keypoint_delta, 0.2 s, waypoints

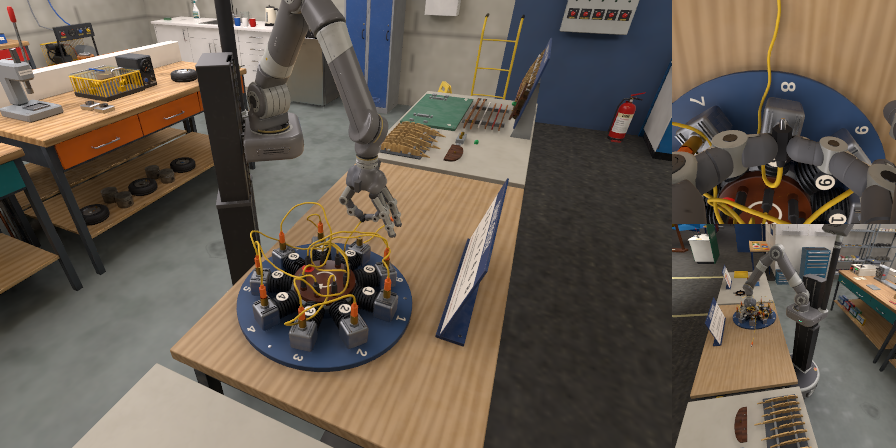R 82 644 996, 0 100 1, 89 1 -46, 7, tips 0 -18 158, 30 95 176, 0 12 161, -30 99 175. Base. Camera 1644, 0 56 83, 100 0 0

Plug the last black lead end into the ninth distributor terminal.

R500534494507501492497500502t500506497i500500499m500490495r500500500
